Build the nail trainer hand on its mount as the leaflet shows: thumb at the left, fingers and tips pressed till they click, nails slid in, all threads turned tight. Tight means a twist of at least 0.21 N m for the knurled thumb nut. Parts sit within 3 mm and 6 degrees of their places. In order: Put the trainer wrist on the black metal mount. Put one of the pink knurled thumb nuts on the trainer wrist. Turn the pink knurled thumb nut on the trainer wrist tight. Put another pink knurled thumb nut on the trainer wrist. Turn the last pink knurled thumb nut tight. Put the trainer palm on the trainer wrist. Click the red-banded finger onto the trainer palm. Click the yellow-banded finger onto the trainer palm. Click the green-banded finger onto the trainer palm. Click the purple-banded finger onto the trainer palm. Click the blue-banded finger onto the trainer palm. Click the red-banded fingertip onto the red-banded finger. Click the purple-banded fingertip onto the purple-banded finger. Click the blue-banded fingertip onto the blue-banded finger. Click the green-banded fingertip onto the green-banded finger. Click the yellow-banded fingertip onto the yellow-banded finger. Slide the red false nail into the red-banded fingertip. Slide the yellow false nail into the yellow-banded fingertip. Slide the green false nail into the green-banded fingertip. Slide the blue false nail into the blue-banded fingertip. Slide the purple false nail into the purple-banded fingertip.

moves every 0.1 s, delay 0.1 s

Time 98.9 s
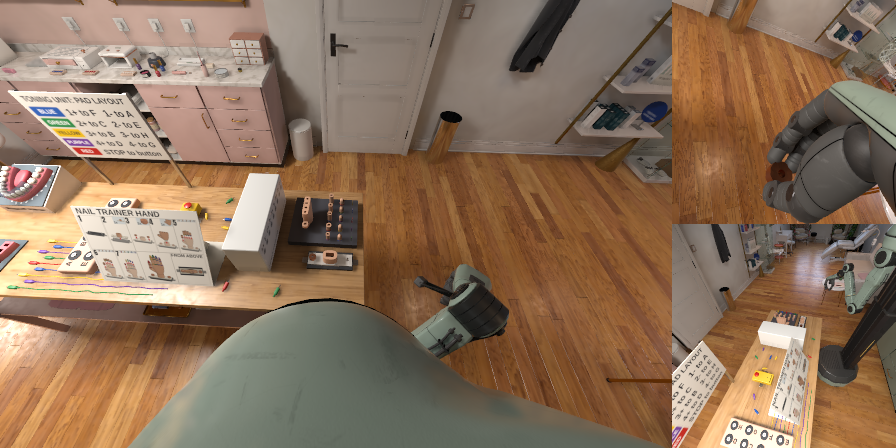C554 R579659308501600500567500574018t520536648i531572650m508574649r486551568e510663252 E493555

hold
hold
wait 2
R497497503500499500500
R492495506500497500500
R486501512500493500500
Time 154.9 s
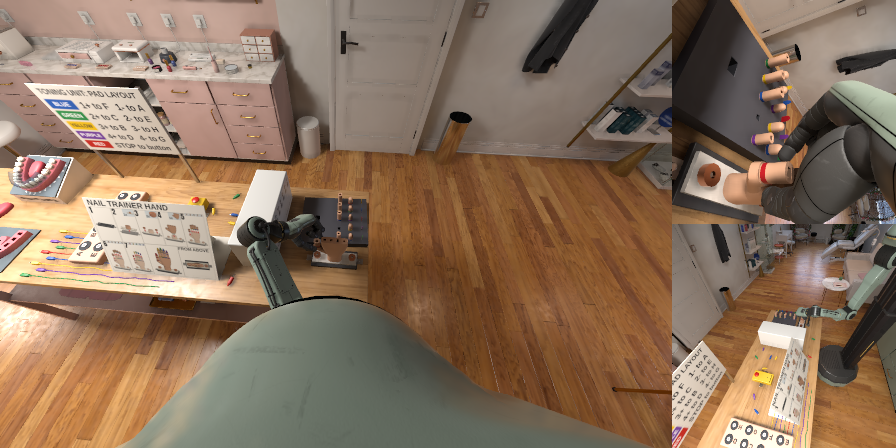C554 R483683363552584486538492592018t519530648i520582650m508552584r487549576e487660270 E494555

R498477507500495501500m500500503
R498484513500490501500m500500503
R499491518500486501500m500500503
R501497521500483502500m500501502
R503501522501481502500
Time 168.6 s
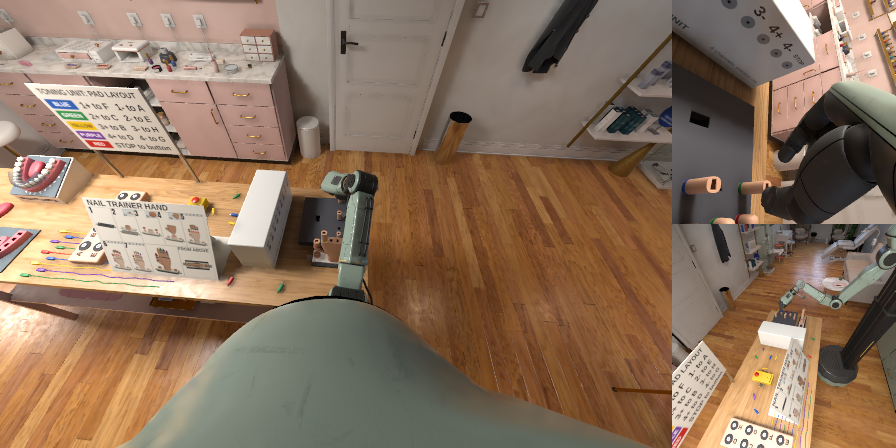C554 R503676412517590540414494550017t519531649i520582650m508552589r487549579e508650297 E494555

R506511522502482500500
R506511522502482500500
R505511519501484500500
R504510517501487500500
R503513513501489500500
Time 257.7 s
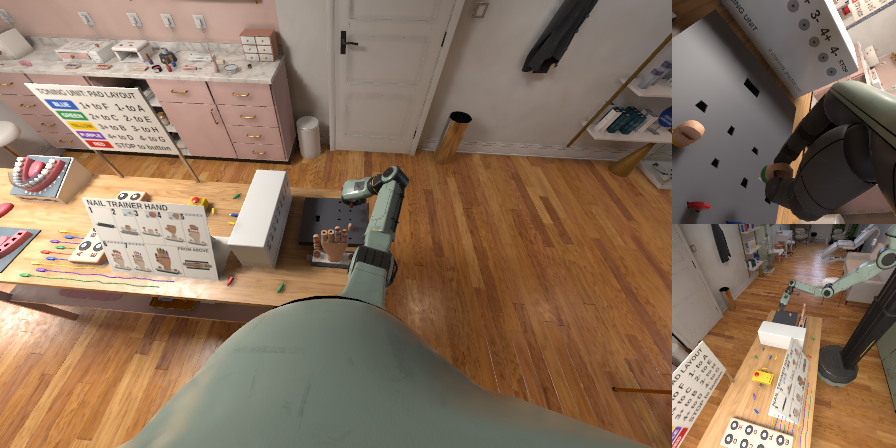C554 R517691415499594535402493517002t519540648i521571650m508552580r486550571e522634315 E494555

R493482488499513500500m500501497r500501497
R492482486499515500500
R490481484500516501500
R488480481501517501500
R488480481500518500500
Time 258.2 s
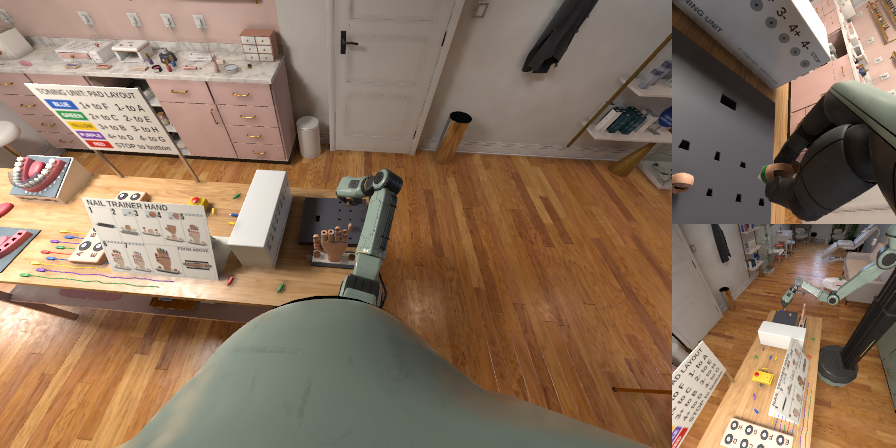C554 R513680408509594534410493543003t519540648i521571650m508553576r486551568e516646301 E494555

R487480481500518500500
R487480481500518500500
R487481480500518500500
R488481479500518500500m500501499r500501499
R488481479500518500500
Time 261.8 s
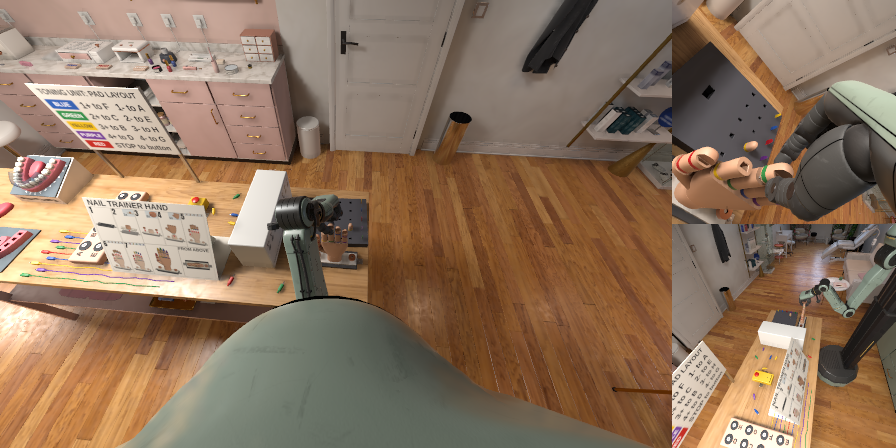C554 R497658362532595497514498599003t519540648i521571650m508554576r486552567e494660272 E494555

R500508499501501499500
R500509500
R500510500500501500500
R500510500
R500511500499501500500t508533486i507467484
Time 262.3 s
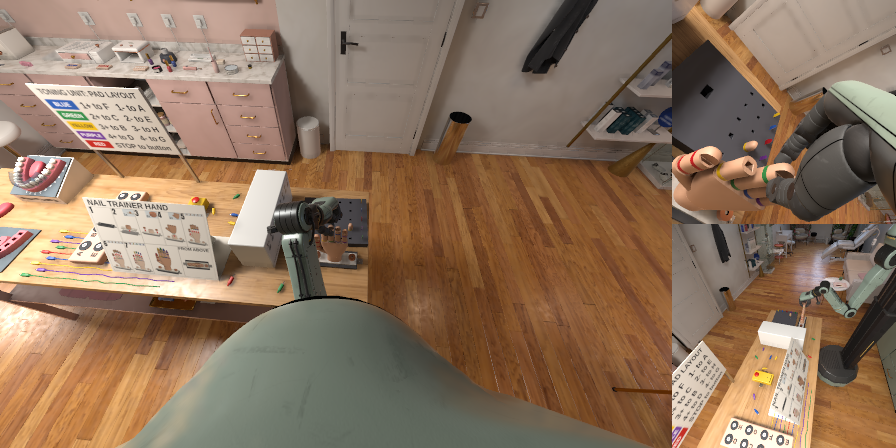C554 R497660362533595499516496599003t518540648i521570650m508554576r486552567e494661269 E494555

hold
Rt506532487i507466484
R501506500499499500500
R501502499499498500500
R501500500498498501500
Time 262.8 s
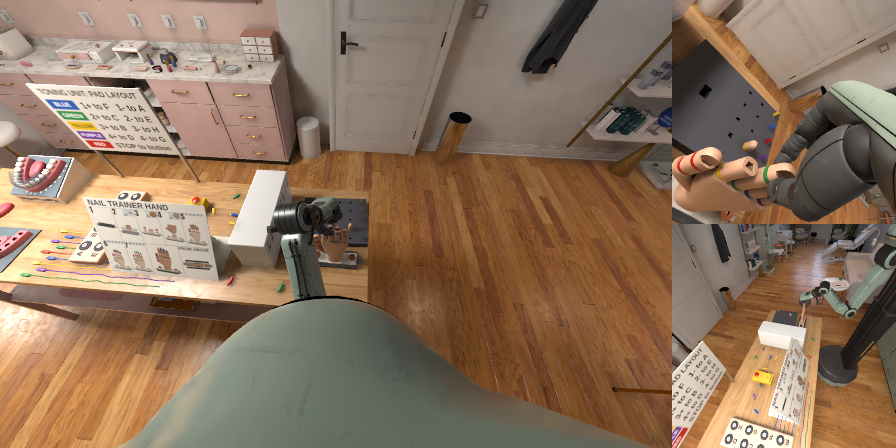C554 R497660363533595499516496599003t517540648i521570650m508554576r486552567e494661269 E494555

R501498500497498501500
R501498500
hold
hold
hold
hold
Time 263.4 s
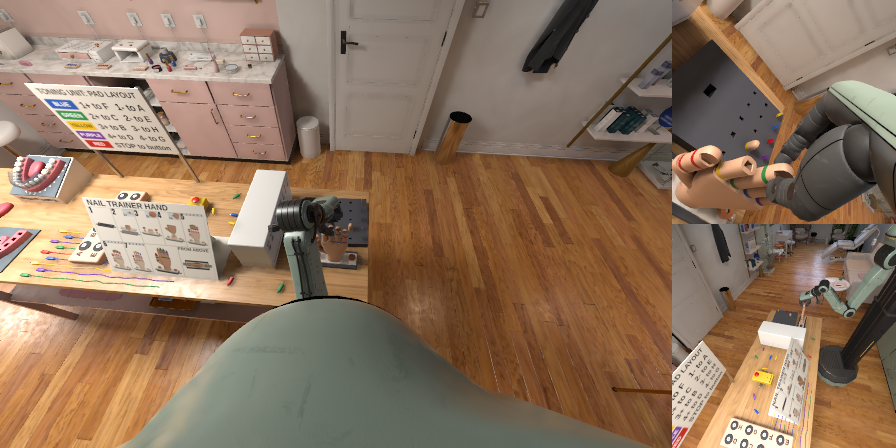C554 R497659362532595497514498599003t518540648i521570650m508554576r486552567e494660270 E494555

R500500500500504500500
R499501500500506500500t503525491i505474489
R499501500500504500500t501509498i502491497
Rt501500500i500501500
Rt501500500
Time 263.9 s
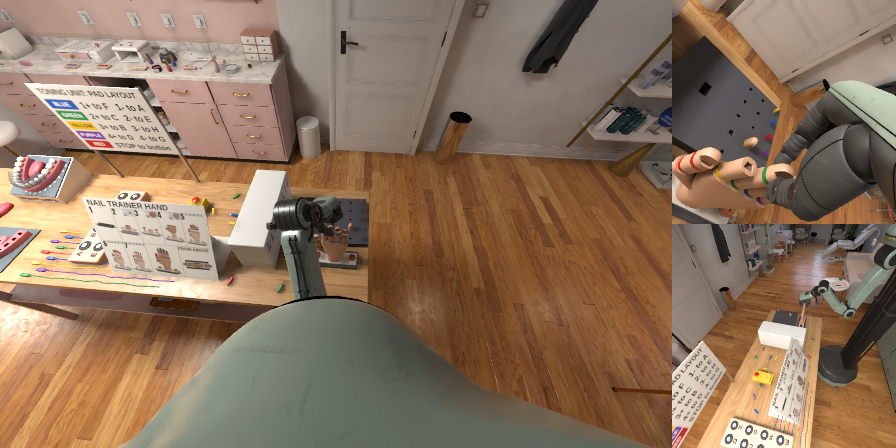C554 R497659362532595496519498598005t518539648i521571650m508554576r486552567e494660271 E494555

Rt501500500
Rt501499500i500500499
Rt500497499i499502499
Rt501493500i499507500m500498503r500499504
Rt501492500i498510500m500499505r500499506
Rt501496500i499507500m500499509r500499506
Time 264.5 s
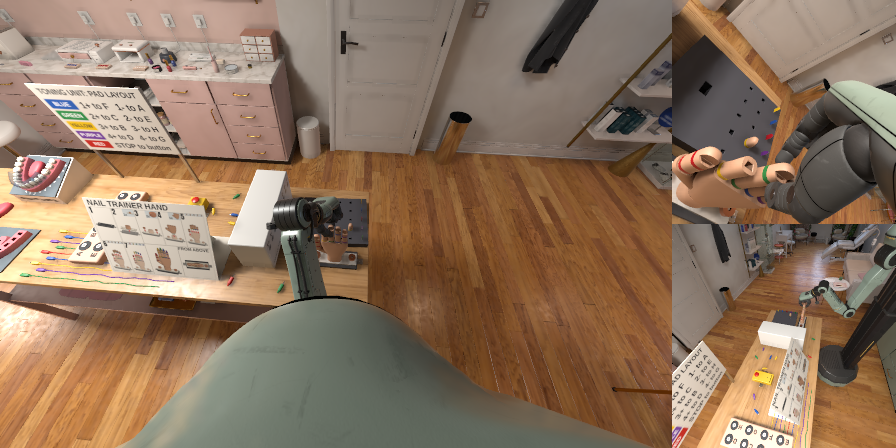C554 R497660362532595495519498598011t518535648i521576650m508554576r486551568e494660271 E494555

Rt501499500i500502500m500500508r500499506
Rm500501505r500499506
R500498500m500500503r500498505
R500487500m500500503r500499503
R501476501
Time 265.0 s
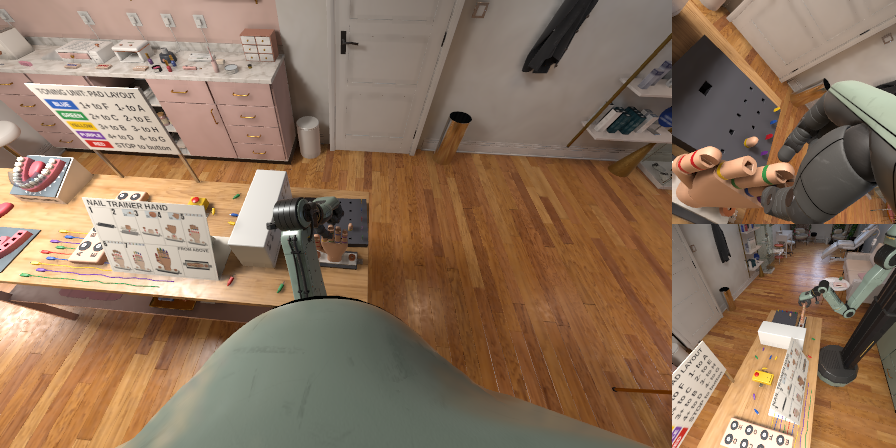C554 R497659362532595495519498598018t520530648i520582650m508553586r486549578e494660271 E494555

R505473502499496501500m499500502
R509477504500490501500
R513485509500486501500m500500501
R516494512500483502500
R515502514501482502500
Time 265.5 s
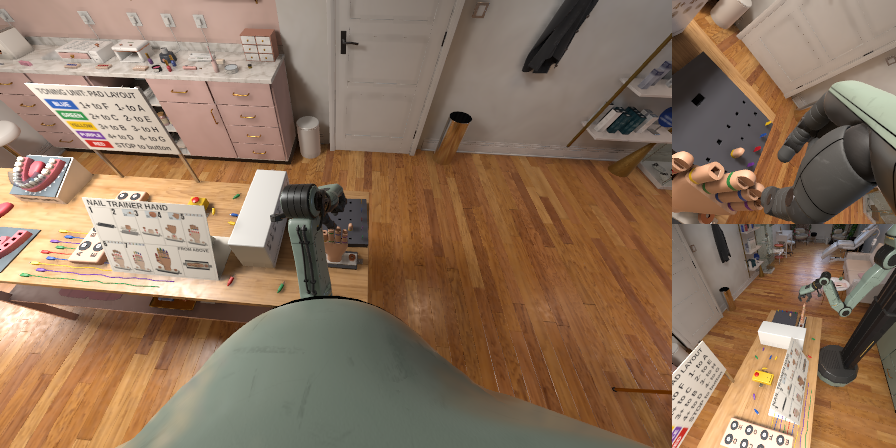C554 R500648364531595499506499600017t520530648i520582650m508552589r486548580e495658280 E494555

R514507515501482502500
R512511515501482502500
R510514514501482502500
R509516513500482502500
R509517513500482503500
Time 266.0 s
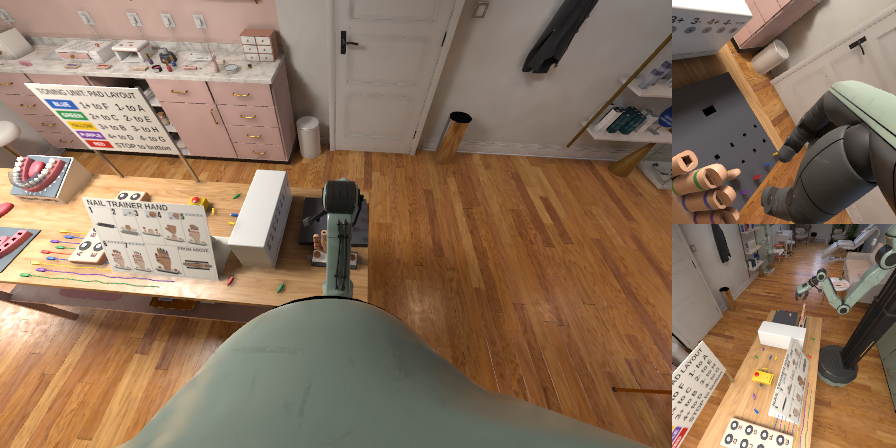C554 R507652373526596510472498596017t520530648i520582650m508552589r486549580e502658280 E494555

R508517514501482503500
R508518513501482502500
R507519512500482502500
R506519512499482502500
R506519512500482502500
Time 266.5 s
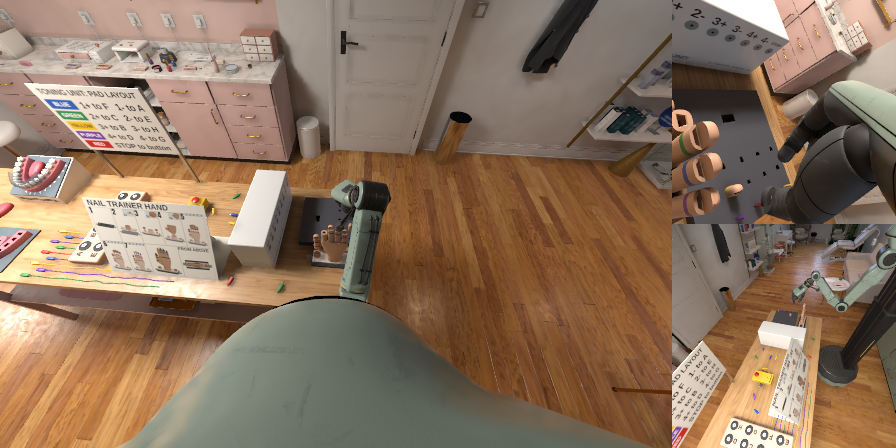C554 R511662381517597517440496580017t520530648i520582650m508552589r486549580e508657282 E494555

R506520511500482502500
R506521511499482502500
R506520511499482501500
R505520510500482501500
R505521510500482502500
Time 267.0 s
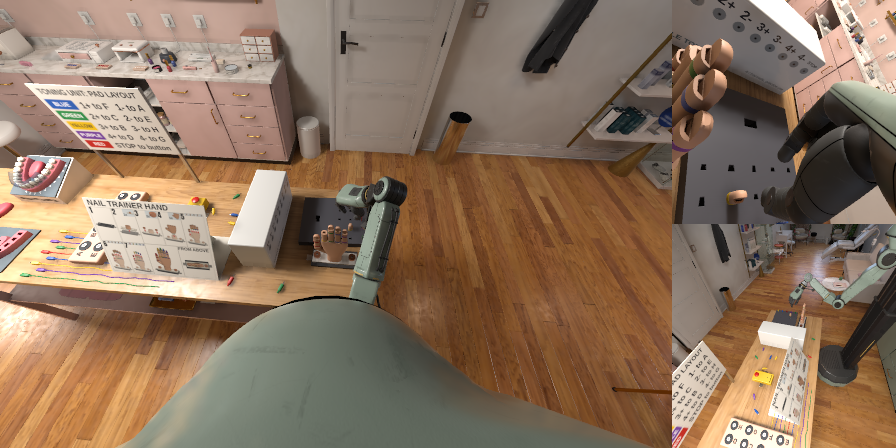C554 R514673387507598520416495554017t520530648i520582650m508552589r486549580e514653289 E494555

R505522509499482502500
R505522509499482501500
R505522508499482500500
R504523507498483501500
R503527505499488501500
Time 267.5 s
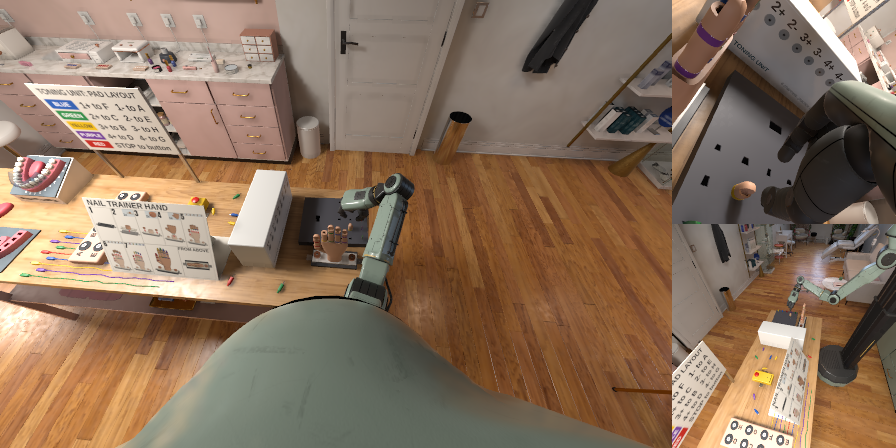C554 R516685392498598519403493522017t520530648i520582650m508552589r486549580e519646300 E494555

R502531503500492500500
R501531501
R500526501
R500516500
hold
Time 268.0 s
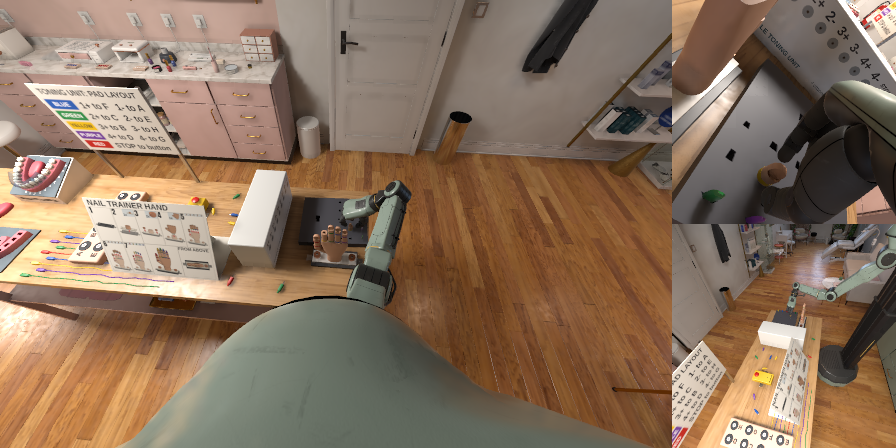C554 R517701394494598518401493508017t520530648i520582650m508552589r486549580e522642306 E494555

R500500499500500500500
hold
hold
R500499501500499499500
Ri500498500
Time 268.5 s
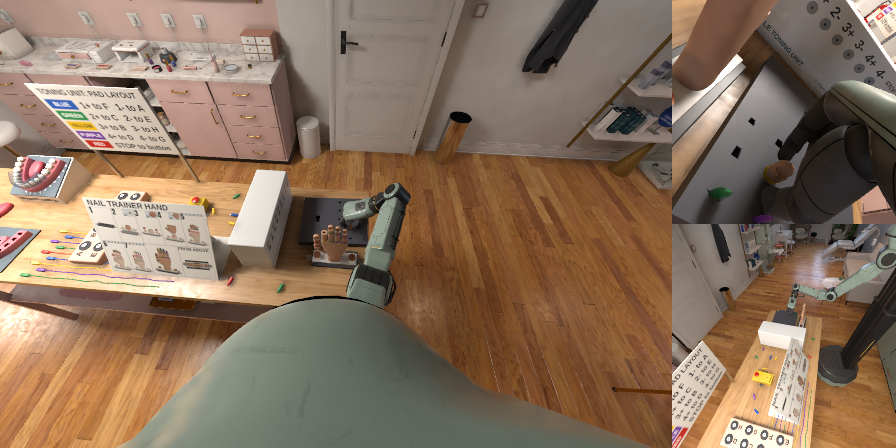C554 R517703394494598518401493508017t520530648i520582650m508552589r486549580e522642306 E494555

Rt500503500i500495500
hold
Rt500503500i501495500
Rt500503500i501495500
Ri501495500
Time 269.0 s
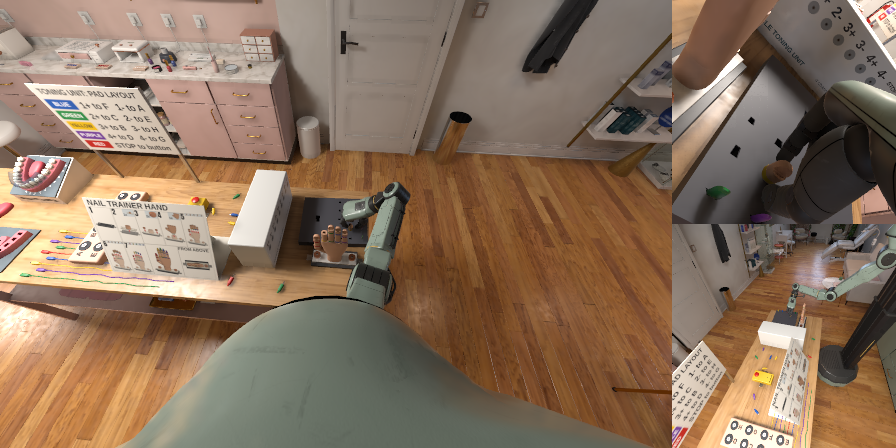C554 R517702394495598518400494507012t520533648i521577650m508552589r486549580e522642306 E494555

Rt499503501i500495500
Rt499503501i499501500
R500500500t500504500
Rt500506500
Rt500506500
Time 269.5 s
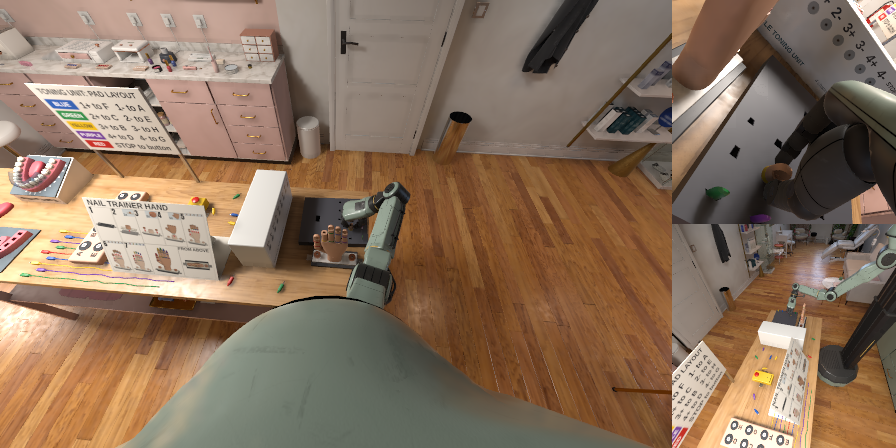C554 R517702394495598518400493507007t519538649i521574650m508553590r486549580e522642306 E494555

Rt500501499i500497499
Rt502512496i503484495m500500498r500500498
Rt503524490i505472489m500499496r500500496
R500498500t504534485i506466485
R500487499m500500496r500500497
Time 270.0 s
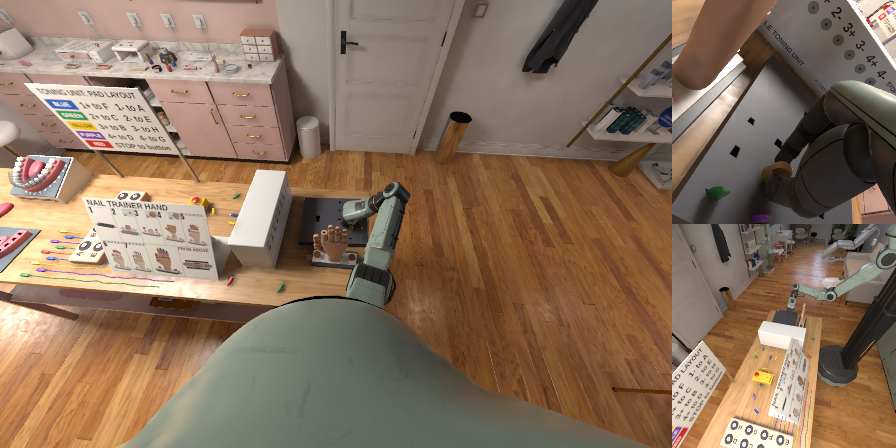C554 R517702394495598518400493507002t519541648i521572650m508552588r486549577e522642306 E494555

R499475498500502500500t505532486m500500496r500500497
R498471497500508500500m500500496r500500497
R496472495500513500500m500500496r500501497
R493472493500516500500m500500496r500501497
R491473493500517501500
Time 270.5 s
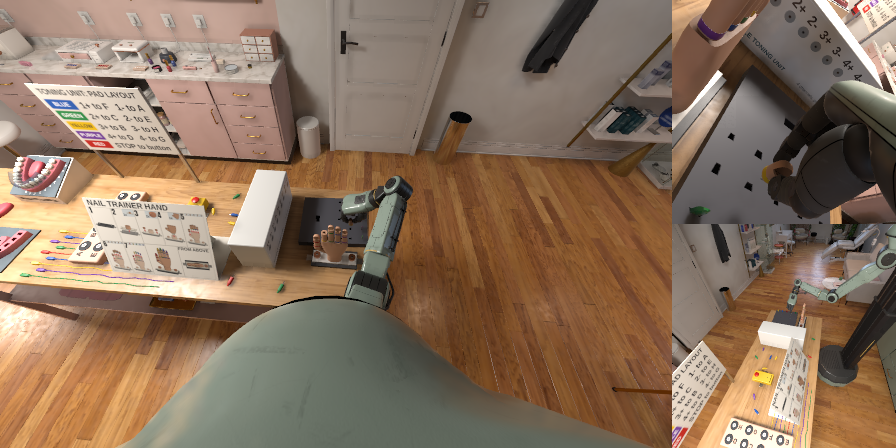C554 R516690393497598518402494518000t517543648i523573650m508552581r486549572e520645301 E494555

R489474493500518501500t508531487m500501497r500501497
R488475494500518500500
R487476493500518500500
R486477493500518501500m500501498r500501498
R485477493500518501500
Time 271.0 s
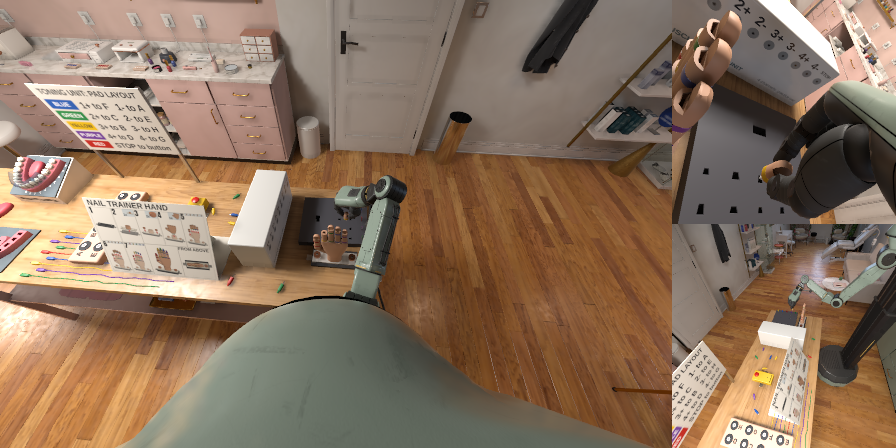C554 R510676389503598519414493550001t519543648i523573650m508553577r486550569e514652291 E494555

R485478493500518500500
R484479492500518500500
R484479492500518500500
R483480492500518500500
R483482491500517500500t508531486
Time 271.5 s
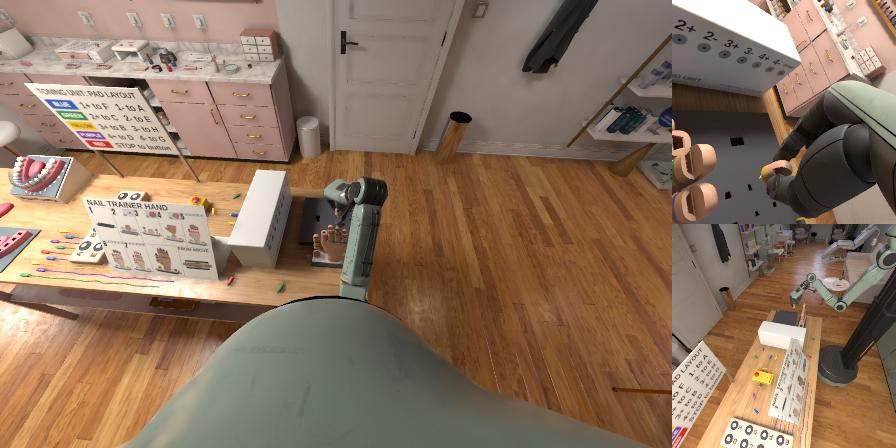C554 R502663384509598517437493577002t519543648i523573650m508554575r486551567e507656284 E494555

R484482489500517500500
R484482489499518500500
R484483487500518500500
R485485485500518500500
R487487483500518500500
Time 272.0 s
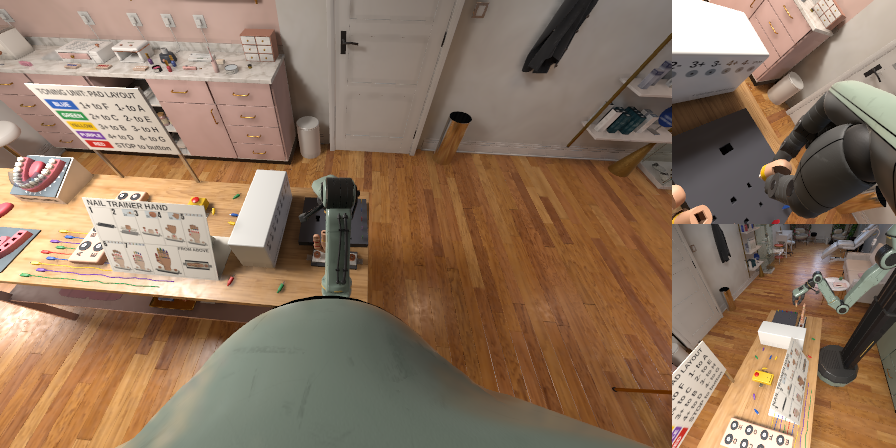C554 R493653378514598513467492594002t521543648i523573650m508554575r486551567e500657281 E494555

R490489481499518499500
R494494478499517499500
R498500478499516500500
R502507480499514500500
R505513483499511499500
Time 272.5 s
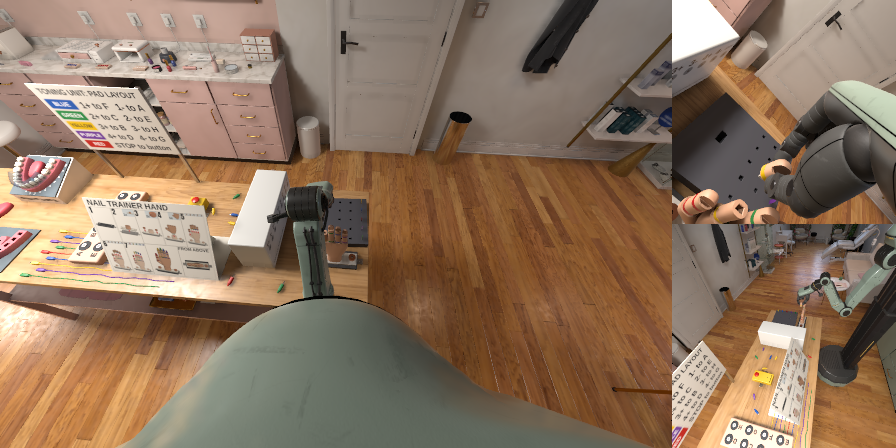C554 R489649367517598507500492600002t521543648i523573650m508554575r486551567e495659276 E494555

R504519490499506499500
R502520497
R501513499
R500504500500500500500
hold
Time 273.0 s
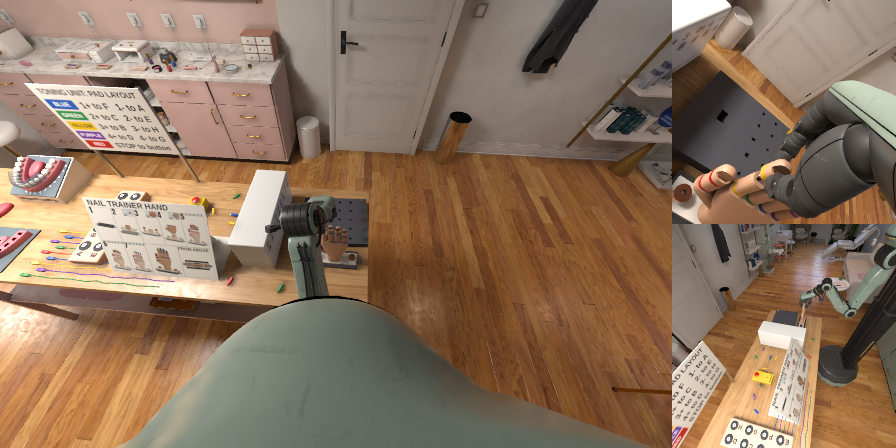C554 R491657362518598505511493599002t521543648i523573650m508554575r486551567e496661268 E494555

hold
R502500500500501501500
R503501500499502501500
R502503500
R501504500
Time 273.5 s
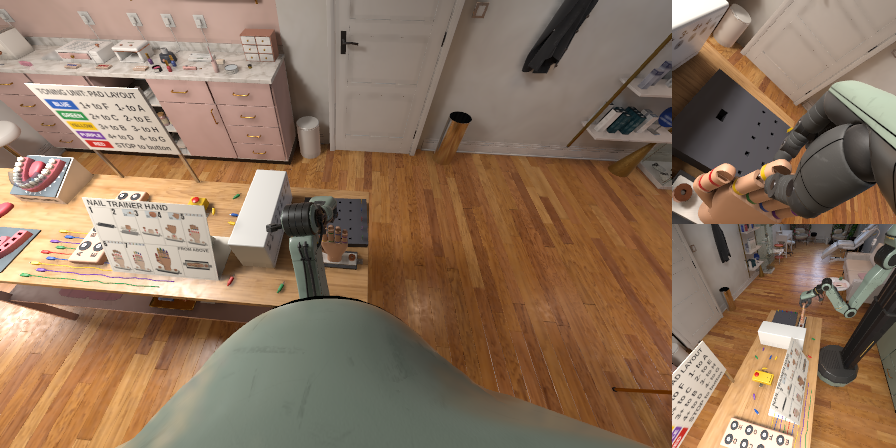C554 R491658362517598504513494599002t521543648i523573650m508554575r486551567e496661268 E494555

R500504500500500499500
R499503500500500498500
R498503500500500497500
R498504500499500496500
hold
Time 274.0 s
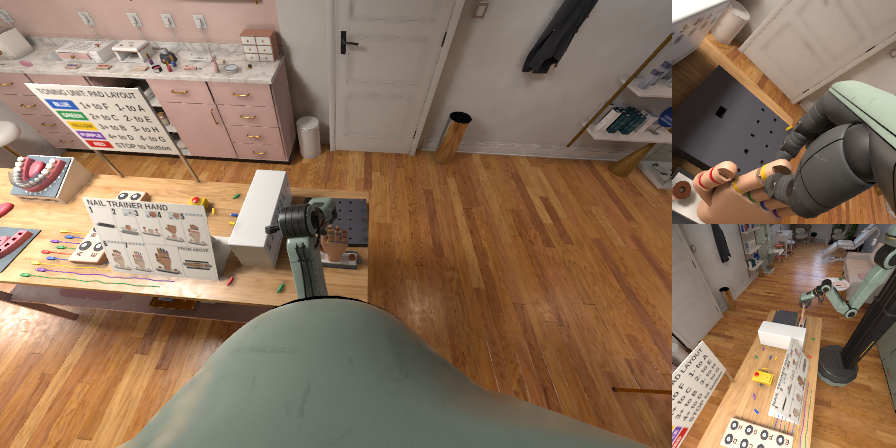C554 R491659362521598504513494599002t521543648i523573650m508554575r486551567e495661267 E494555

hold
hold
R500503500501500500500
R500503499502500500500
R500504499502500500500
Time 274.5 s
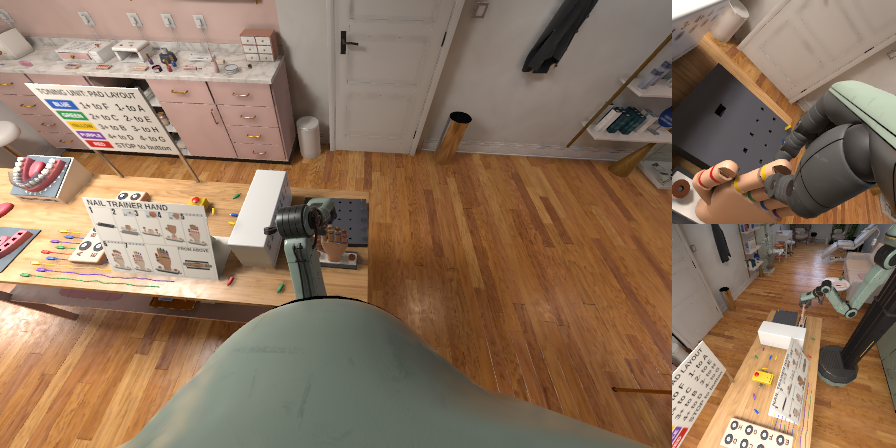C554 R491660362522597504512493599002t521543648i523573650m508554575r486551567e495661267 E494555

R500506499
R500507499501500499500
R500508499501500499500t506530487i505466484
R500509500500501500500
R500510500
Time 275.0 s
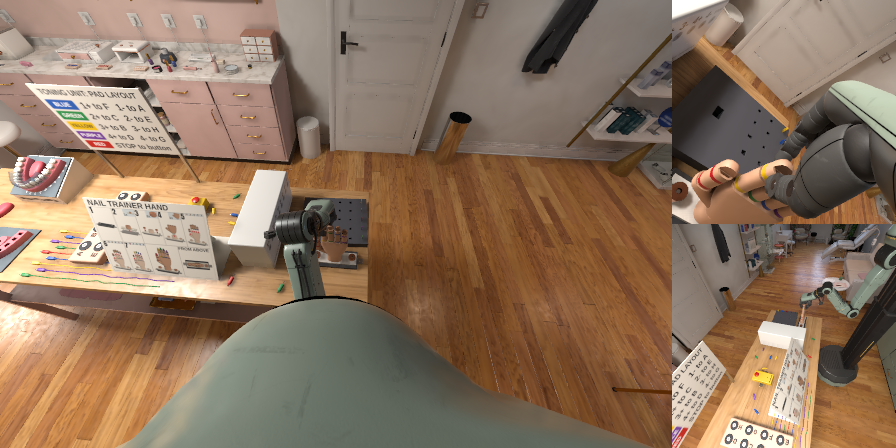C554 R491661362523597508513489599002t521543648i521573650m508554575r486551567e496662264 E494555

R500512500500501500500i506467485
R500511500500501500500
R500511499t502531487
R500510500
R500507500
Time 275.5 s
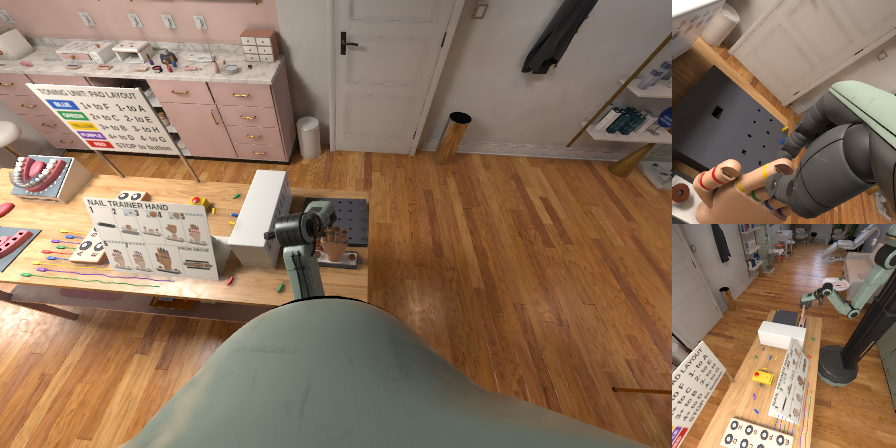C554 R491662362522597508514488598001t520543647i522573650m508554575r486551567e496662263 E494555

R501503500498498500500
R502500501497498500500
R502498501497498500500
R501498501
hold
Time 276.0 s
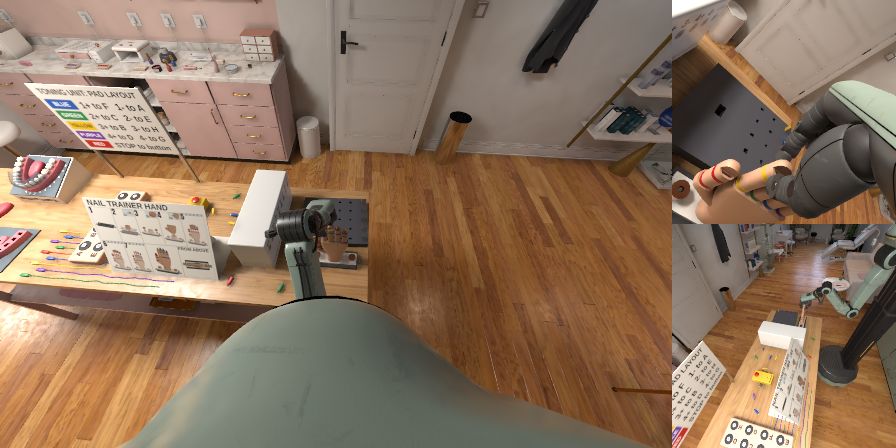C554 R491661362522597505512492599002t520543648i522573650m508554575r486551567e496662264 E494555

hold
R500500500
Rt503524491i503475490
Rt501508497i501491497
Rt500499500i501500500
Ri501501500
hold
